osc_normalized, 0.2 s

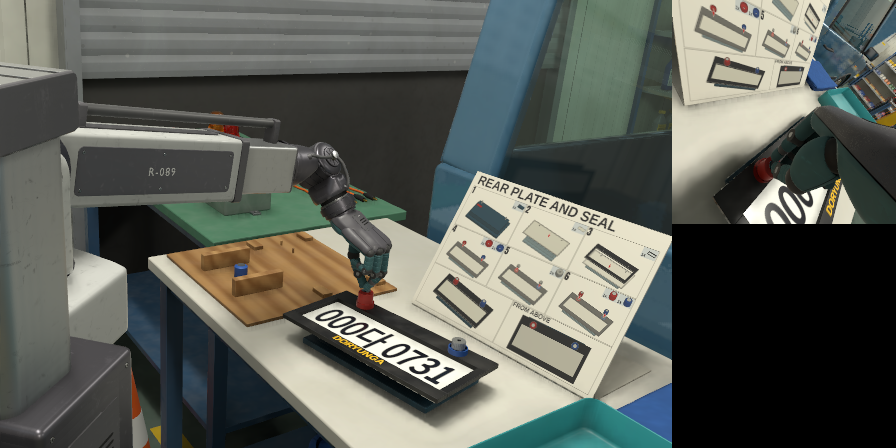R 561 -360 903, 0 0 -100, -21 -98 0, 0, tips 15 41 122, 24 53 121, 6 52 123, -9 31 79, -18 32 70. Base. Camera -648 -539 1444, 92 19 -34, 22 -97 8

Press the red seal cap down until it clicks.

[-0.002, 0.001, -0.050, 0.000, 0.000, 0.000, 1.00, 0.010, 0.076, -0.035, -0.009, -0.040, -0.014, -0.004, -0.039, -0.022, 0.000, -0.005, -0.022, 0.005, -0.008, -0.028, 0.000, 0.000, 0.000]
